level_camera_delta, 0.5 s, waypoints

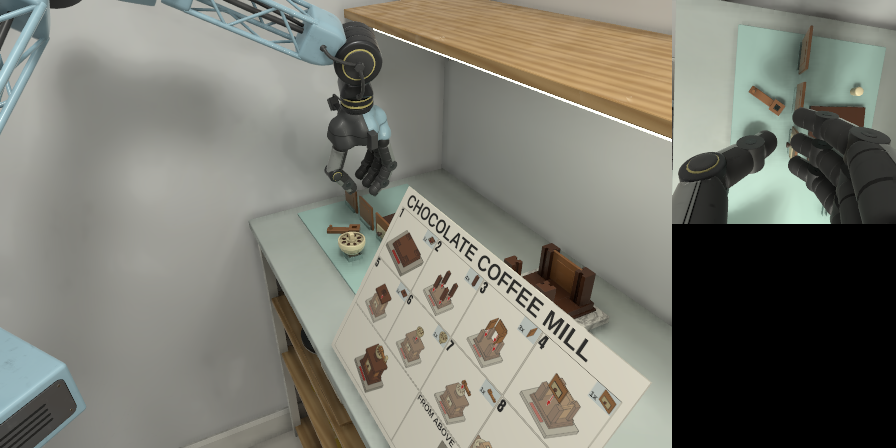R 9 491 958, -2 98 22, 90 -8 43, 14, tips 0 -20 176, 30 17 178, 0 18 178, -30 17 178. Base. Camera 1438, -4 52 85, 100 8 0

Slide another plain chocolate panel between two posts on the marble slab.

R473526633542504518499t500499500i500500500m500500500r500500500 B500500500
